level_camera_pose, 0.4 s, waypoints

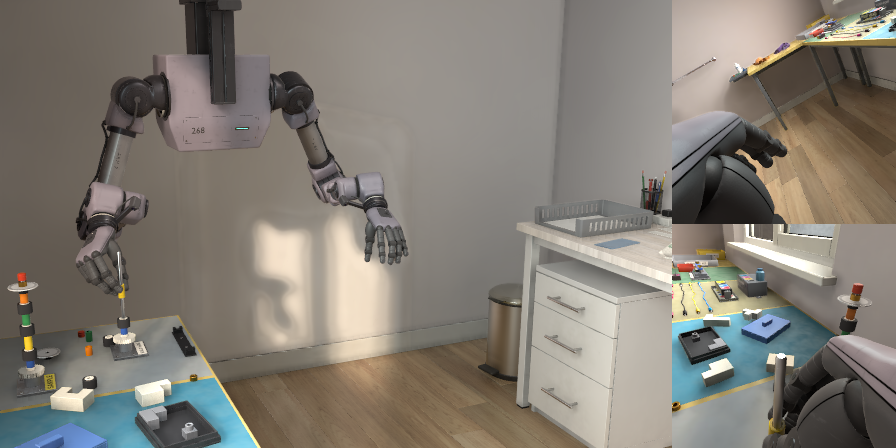R -451 472 1477, 48 85 -23, -37 -4 -93, 8, tips 15 33 124, 21 57 126, 5 55 126, -12 41 60, -27 39 55. L 105 517 1853, -7 96 -26, -38 22 90, 96, tips 15 12 123, 26 -105 124, 5 -106 125, -16 -106 122, -40 -102 103. Base. Camera 1379, 0 22 97, 100 0 0
R387618619548585477463496407008t500500500i500500500m500500500r500500500l500500500 L526629713493596474462522590096t500500500i500500500m500500500r500500500l500500500 B500500500

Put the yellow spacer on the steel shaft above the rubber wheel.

R387629619548585477463496407000t500504499i500497500m500498499 L527630713493596475463521590096
